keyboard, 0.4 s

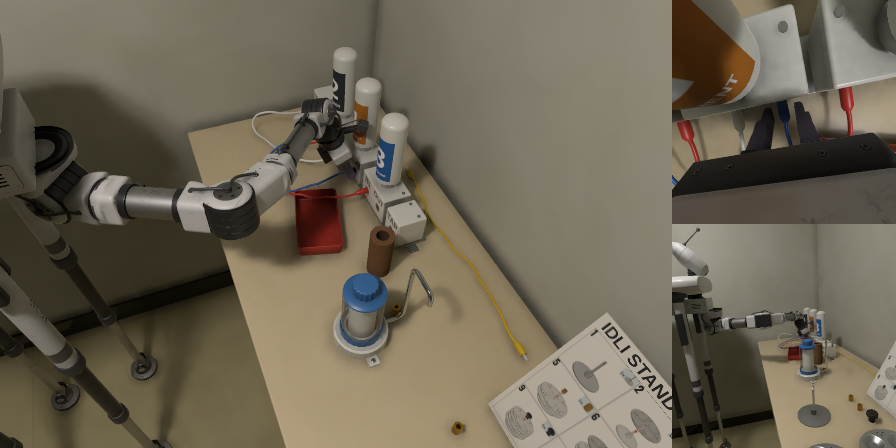R 48 921 958, 35 93 13, 38 -1 -93, 29. Base. Camera 968, 1 77 64, 100 -2 0

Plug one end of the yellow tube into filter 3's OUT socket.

> a32 r39 s3
